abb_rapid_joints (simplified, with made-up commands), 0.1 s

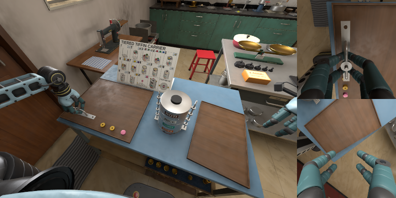R joints 104 74 -92 106 -83 100 -104, 438 -350 233, 0 0 -100, 74 -67 0, 48, tips 19 -32 131, 19 32 131, -19 33 131, -19 -32 131. L joints 84 95 -95 106 -93 79 7, 375 480 90, 1 0 -100, 100 -7 1, 0, tips 19 3 130, 19 -5 130, -19 -4 131, -19 4 131. Torso joints 664. Base. Head 16 48. Camera 128 23 583, 64 18 -75, 27 -96 0
T_ROB_R: MoveAbsJ [104.5,73.7,-92.3,106.3,-82.8,99.9,-104.5], v10, fine, tool0;
T_ROB_R: g_MoveTo 48.4;
T_ROB_R: Set_thumb [18.6,-32.4,130.5];
T_ROB_R: Set_index [18.6,32.2,130.8];
T_ROB_R: Set_middle [-18.6,32.6,131.0];
T_ROB_R: Set_ring [-18.6,-32.4,130.9];
T_ROB_L: MoveAbsJ [83.8,94.9,-95.1,106.3,-92.9,78.7,7.4], v10, fine, tool0;
T_ROB_L: g_MoveTo 0.0;
T_ROB_L: Set_thumb [18.7,3.4,130.3];
T_ROB_L: Set_index [18.6,-5.3,130.3];
T_ROB_L: Set_middle [-18.6,-4.4,131.0];
T_ROB_L: Set_ring [-18.6,4.2,130.8];
Set_torso [664.5];
Set_base [0.0,0.0,0.0];
Set_head [15.8,48.1];

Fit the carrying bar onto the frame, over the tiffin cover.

T_ROB_R: MoveAbsJ [104.4,73.6,-92.3,106.3,-82.8,99.8,-104.4], v10, fine, tool0;
T_ROB_R: g_MoveTo 48.8;
T_ROB_R: Set_thumb [18.5,-32.6,130.6];
T_ROB_R: Set_index [18.6,32.4,130.8];
T_ROB_R: Set_middle [-18.6,33.2,131.0];
T_ROB_R: Set_ring [-18.6,-32.7,130.8];
T_ROB_L: MoveAbsJ [86.3,91.0,-90.4,112.8,-91.7,86.1,17.4], v300, fine, tool0;
T_ROB_L: Set_thumb [18.8,-4.4,126.7];
T_ROB_L: Set_index [18.6,7.9,124.1];
T_ROB_L: Set_middle [-18.6,10.4,123.3];
T_ROB_L: Set_ring [-18.6,-10.5,123.2];
Set_base [0.0,0.1,0.0];
